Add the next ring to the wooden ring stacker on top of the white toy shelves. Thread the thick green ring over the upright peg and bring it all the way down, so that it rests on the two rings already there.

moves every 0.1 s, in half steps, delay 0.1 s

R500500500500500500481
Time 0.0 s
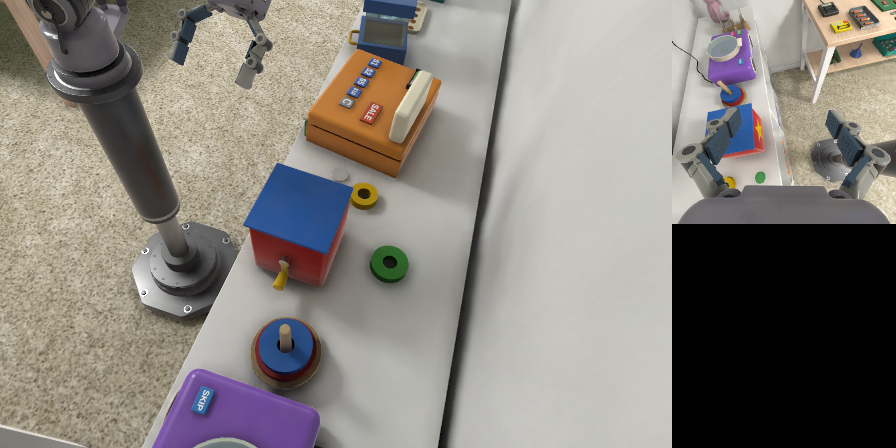C558 R464604373465559427414511550106

R513502495503498501500
R533506485504494500500
R555512475507488500500
R572516465510486501500
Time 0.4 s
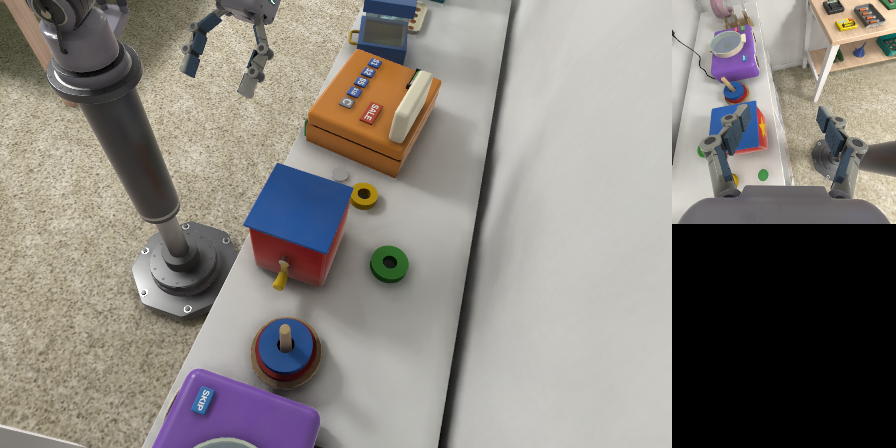C558 R469605370468561427412510547087

R585518460512484500500
R593522458511482498500
R593526458511482498500
R595528457512482500500
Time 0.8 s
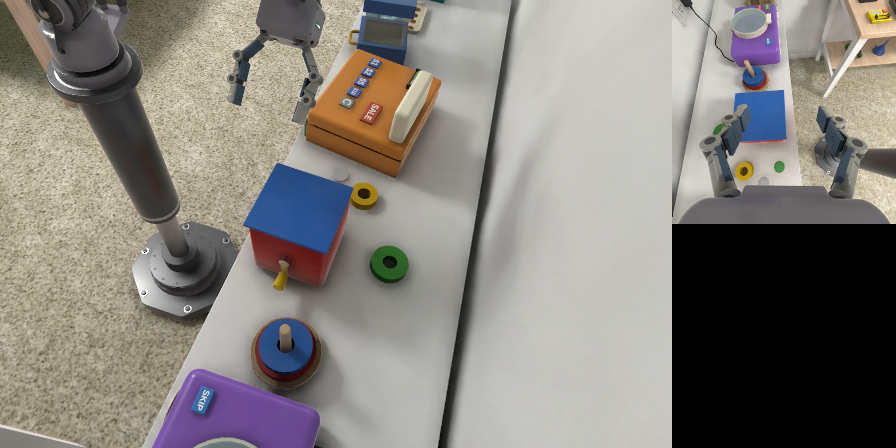C558 R487610362476566429407506537087

R593532458512482500500
R593536460512484500500
R590540460511484498500
R588544461511482498500
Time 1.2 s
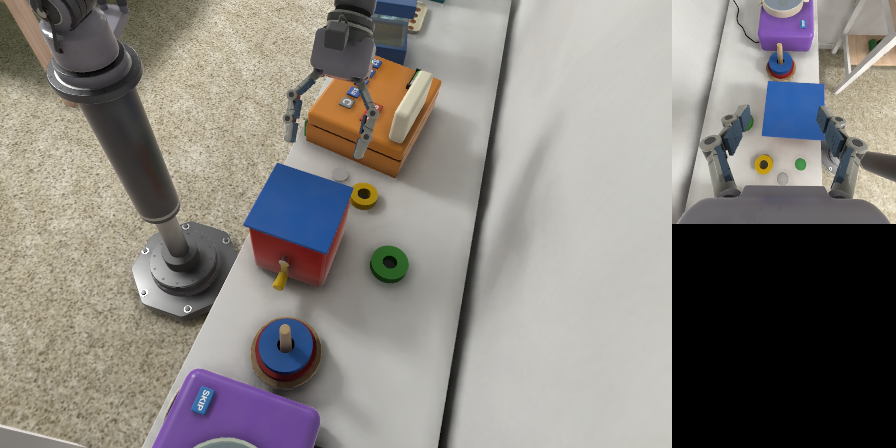C558 R508617353484572433404502526087

R585550463512482500500
R581556465512482500500
R577564465511482498500
R570572469511484498500
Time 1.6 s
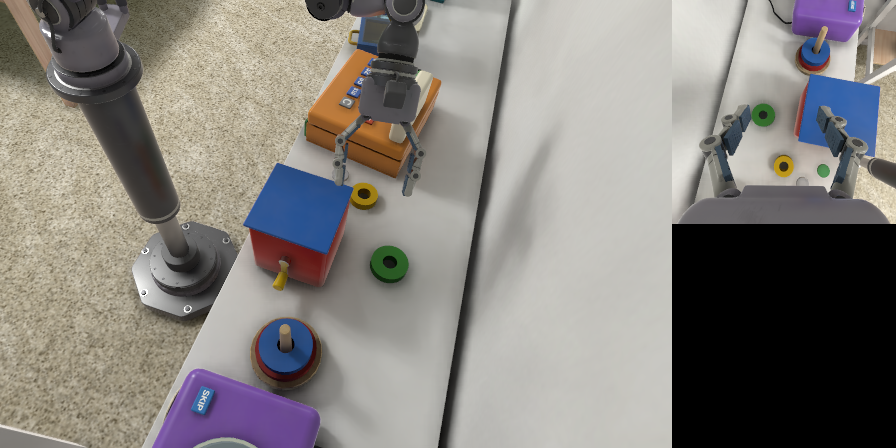C558 R526629345492578438401500514087

R561580474512484500500
R551586477512482500500
R538588482511482498500
R526582489511484498500
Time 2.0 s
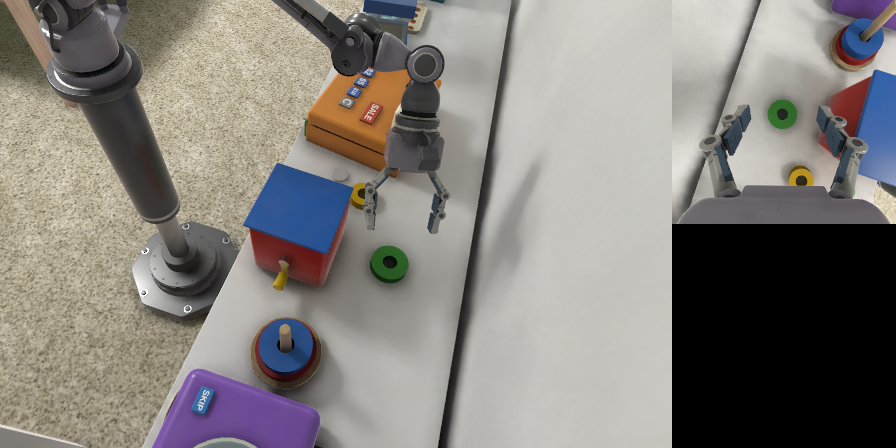C558 R538647339499583444400499501087

R515568494509486499500
R506550499507490500500
R501530502504494500500
R501512502
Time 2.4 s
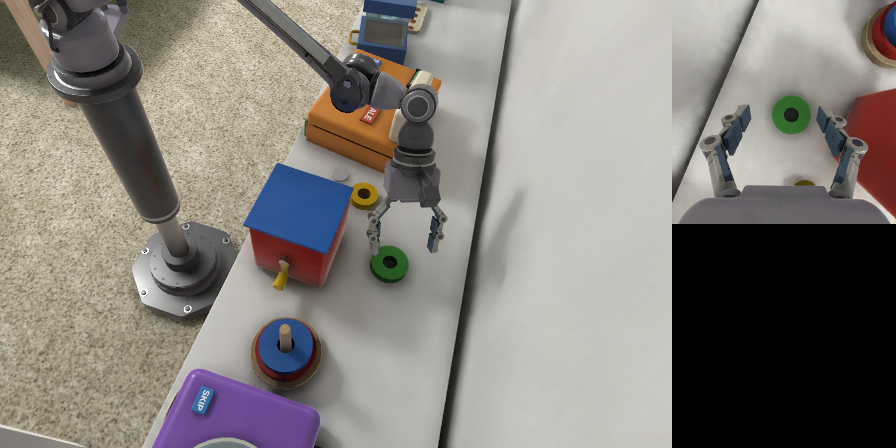C558 R541660338504586449400500492087

hold
hold
R491514501
R484530500
R484542500
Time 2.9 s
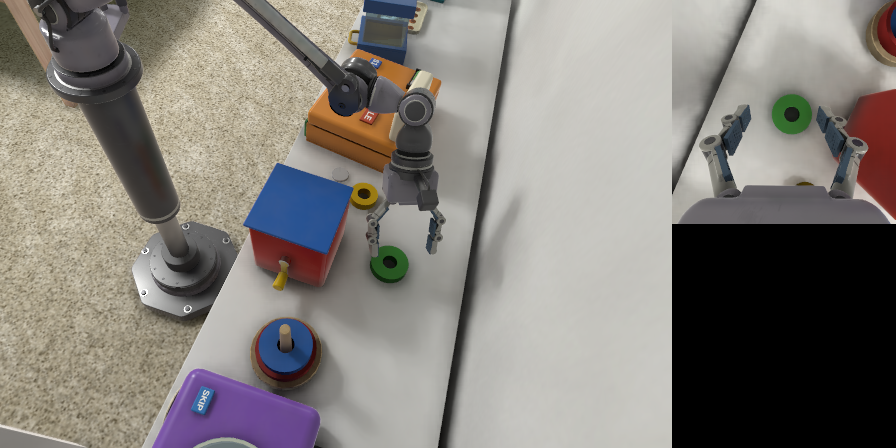C558 R541662338504586450400500491087

R487548501
R494540501
R498526501503500501500
R500512500
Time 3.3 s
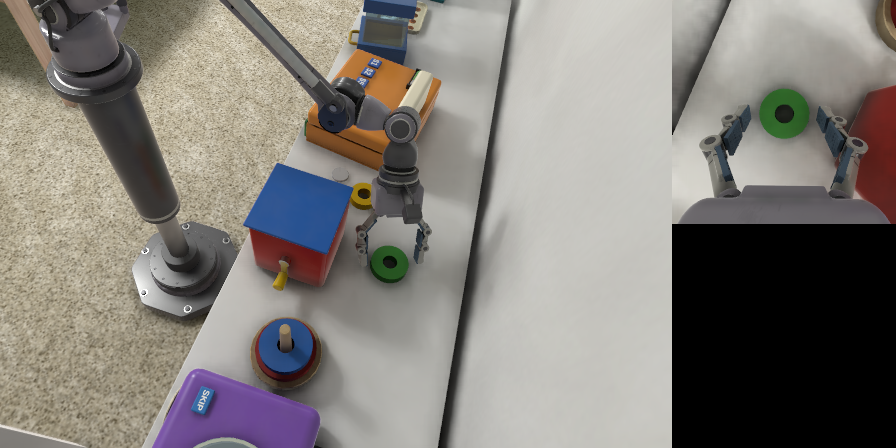C558 R538671338505586449400500491087

hold
hold
R500500500500500500460
R500500500500500500460
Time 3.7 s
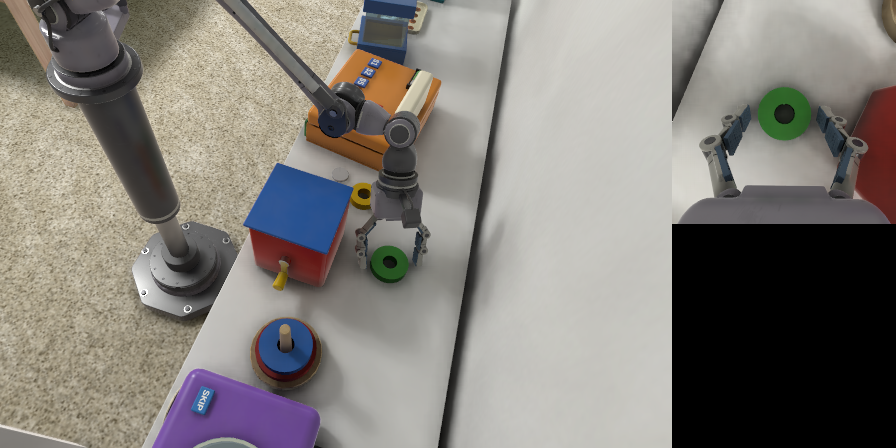C558 R538673338504587450400500491087

R500500500500500500460
R500498500500500500460
R500500500500500500490
R500500500500500500490
R500500500500500500490
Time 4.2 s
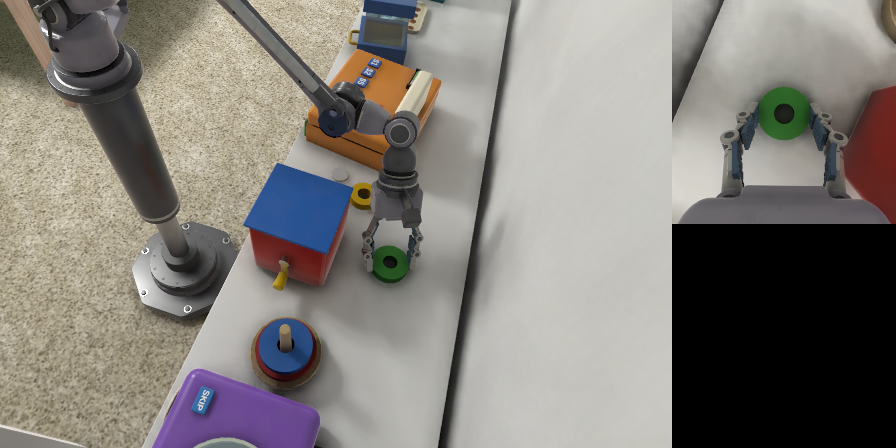C558 R538672338504587450400500491063

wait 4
R500478500
R500452500
R498428501
R498410501
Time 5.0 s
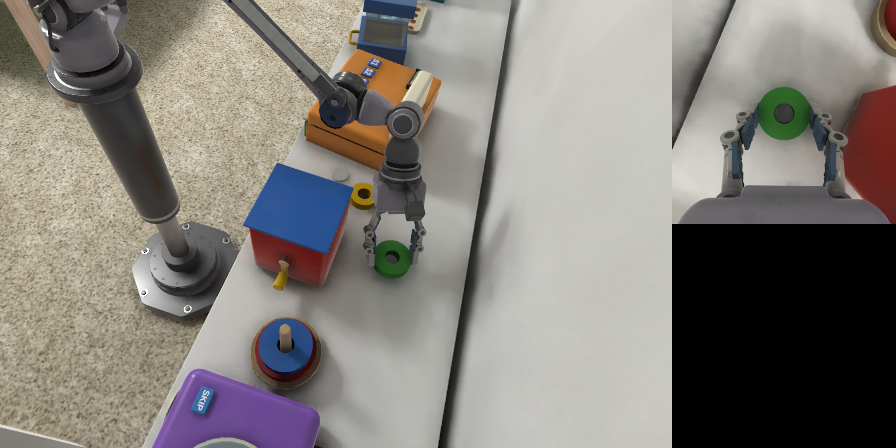C558 R538666338504587451400500491063

R500398500
R496396498497502499500
R485398486
R471406473500502500500
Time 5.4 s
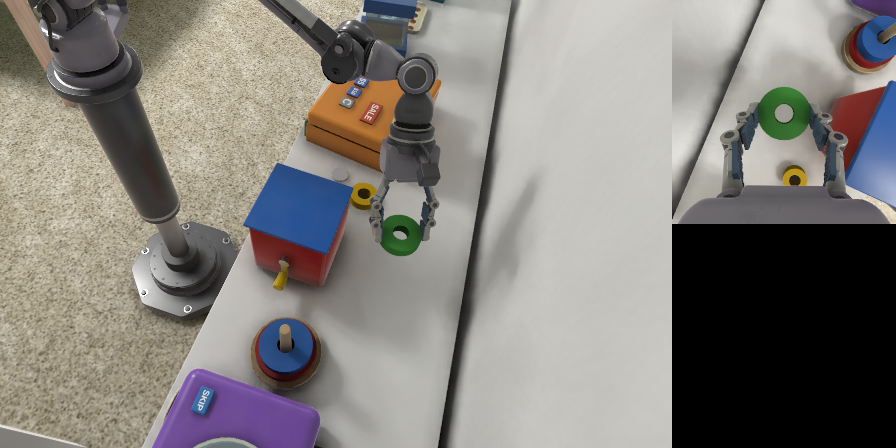C558 R537644338504587450400500492063

R451426455500504500500
R435450440
R425470430
R422484429500502500500
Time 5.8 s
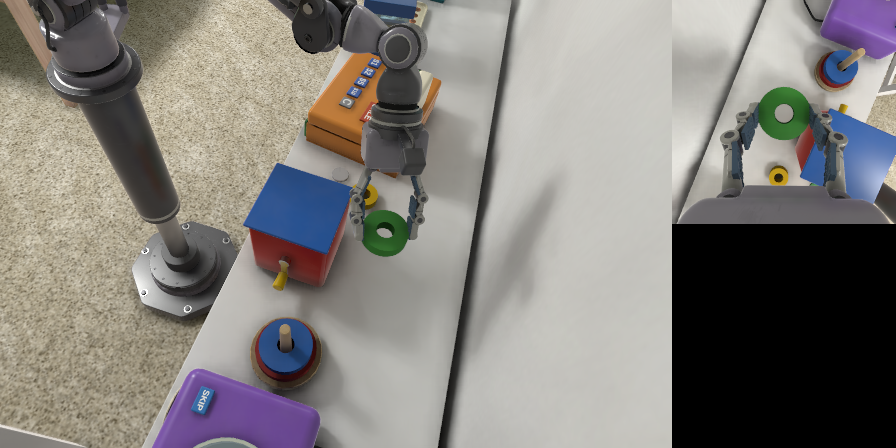C558 R526630327503587450400500494063

R421494428498504501500
R421500428498504501500
R421506428
R423514431500504500500
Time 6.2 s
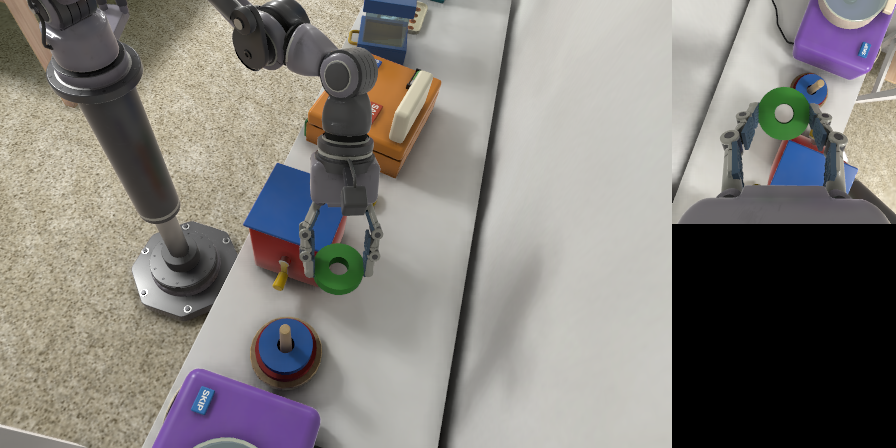C558 R509628312502586450400500496063

R434526439
R447536452
R465536467498502501500
R480530482
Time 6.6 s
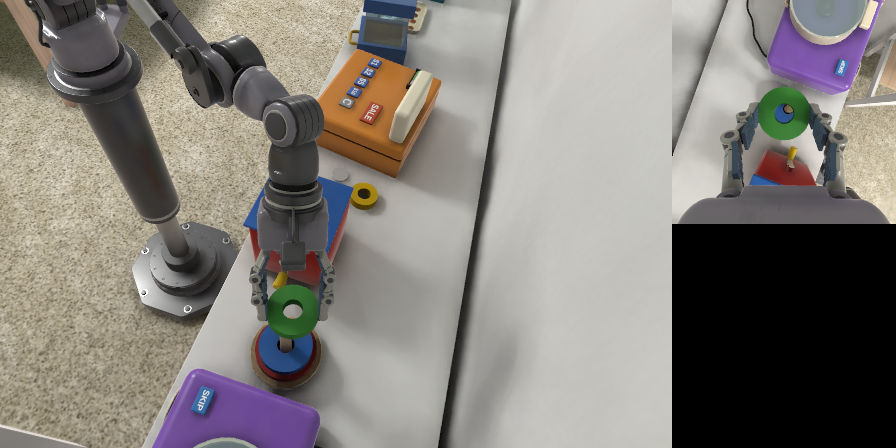C558 R495635300501586450400500498063

R491518492500502500500
hold
hold
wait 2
R501510502
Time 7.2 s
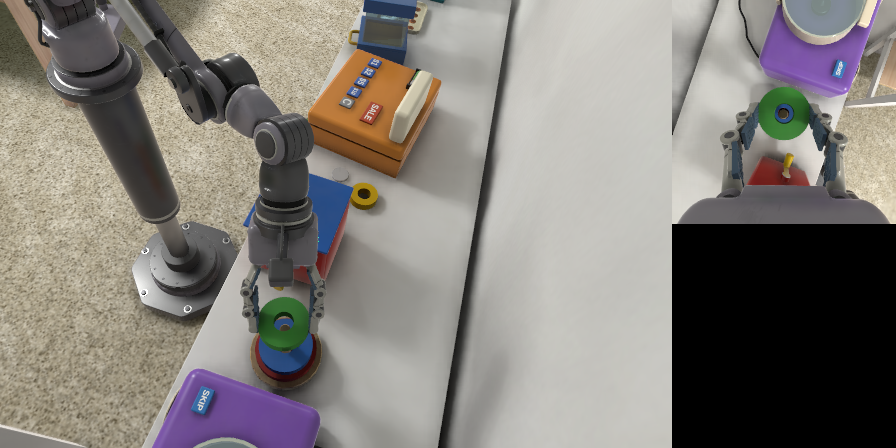C558 R494638298501586449400500499063

R501520502
R501526502
R500530500
R500538500
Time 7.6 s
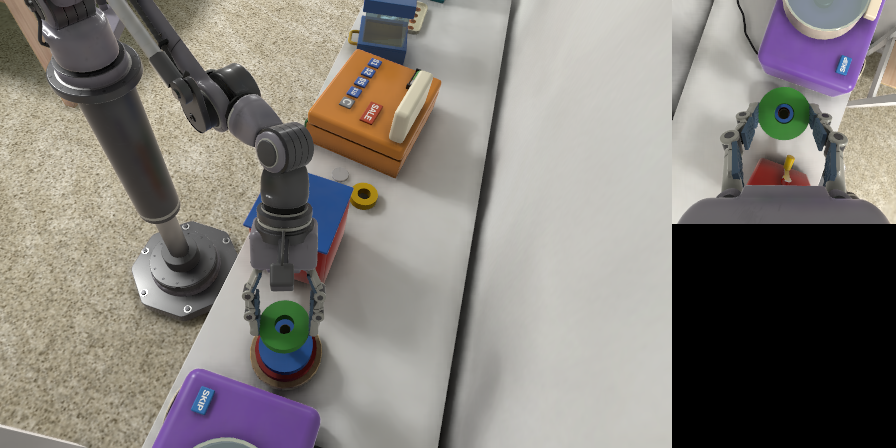C558 R494642298501586449400500499063

R500544500
R500550500
R500554500
R500548500
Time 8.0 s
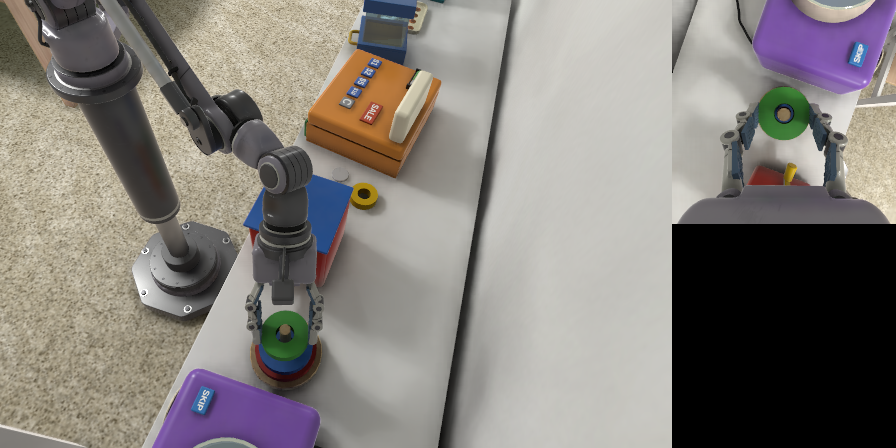C558 R494652298501586449400500499063

R500538500
R500528500
R500518500
hold
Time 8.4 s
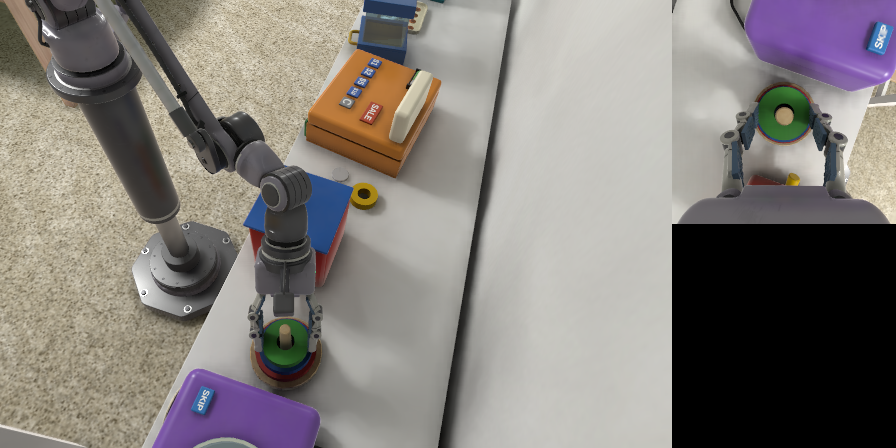C558 R494660298501586449400500499063

hold
R500504500500500500530
hold
hold
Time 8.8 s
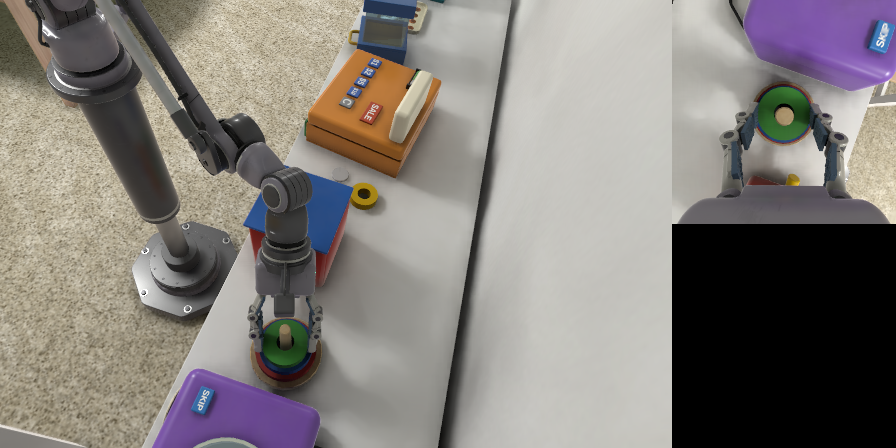C558 R494661298500586449400500499070

hold
R500496500
R501478502
R501458506
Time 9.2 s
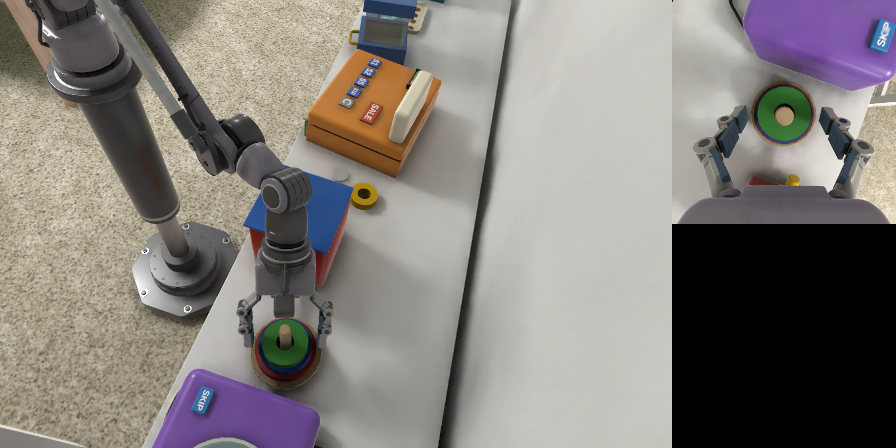C558 R494660298501586449400500499093

R498436517
R498420529
R500416539
R500420544
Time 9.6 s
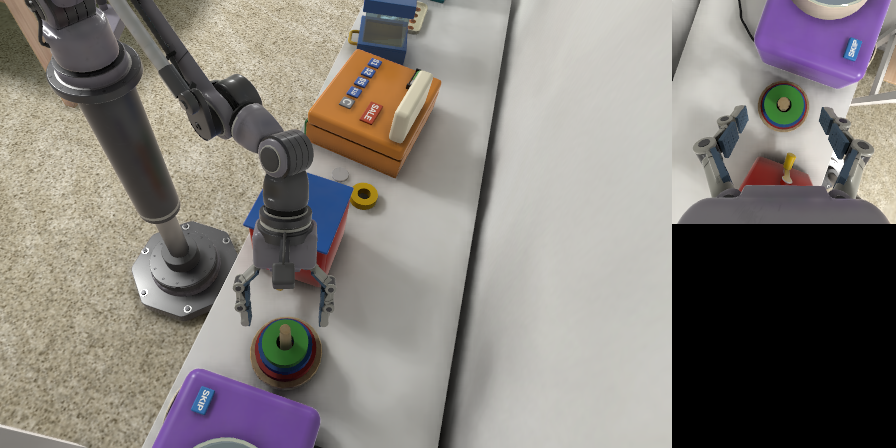C558 R494645303501586449400500499093

R500438539
R499458531
R499480519
R500494507
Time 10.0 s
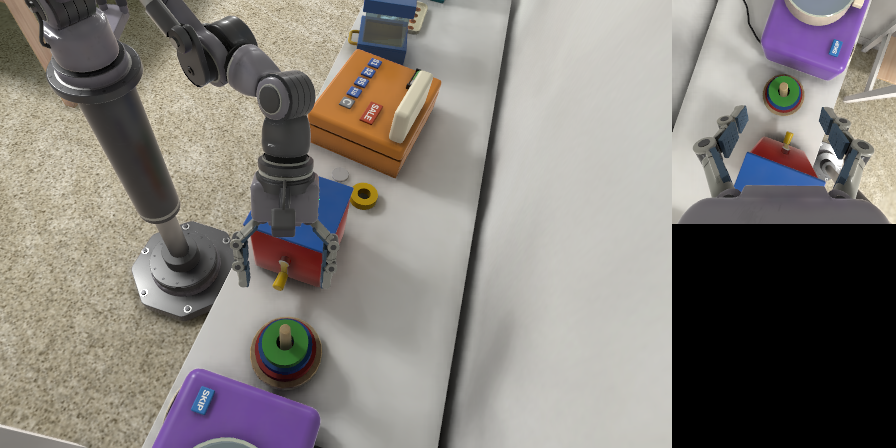C558 R494633310501586449400500499093

hold
hold
hold
hold
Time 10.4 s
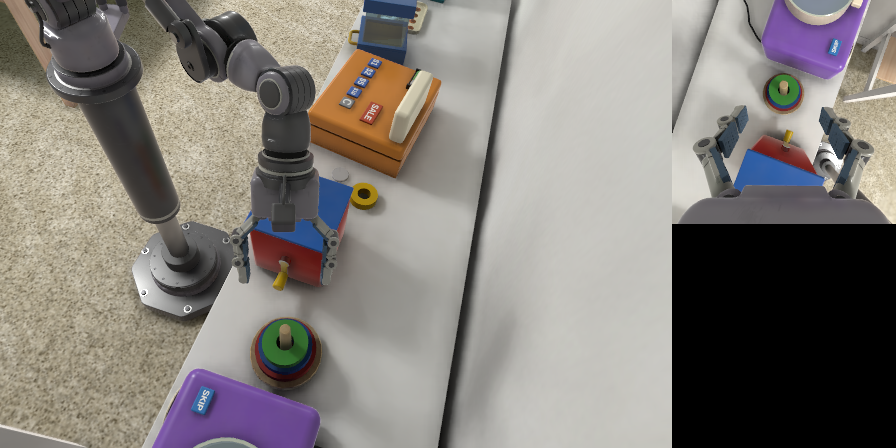C558 R494633311501586449400500499093

hold
hold
hold
hold
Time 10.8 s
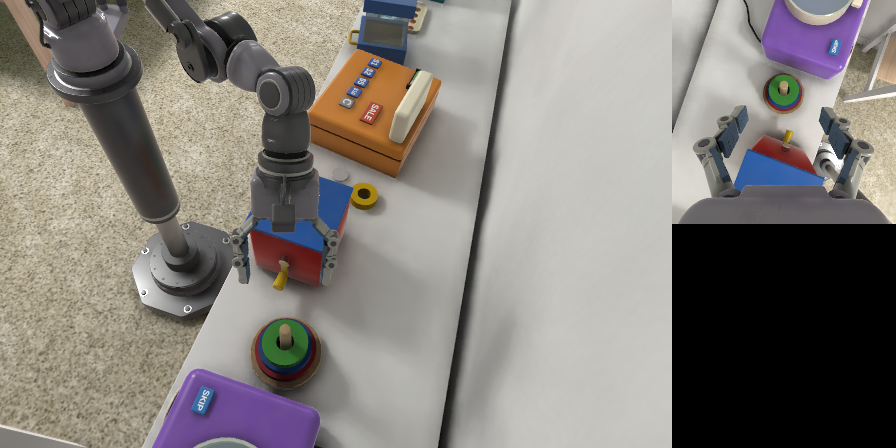C558 R494633311501586449400500499093

done
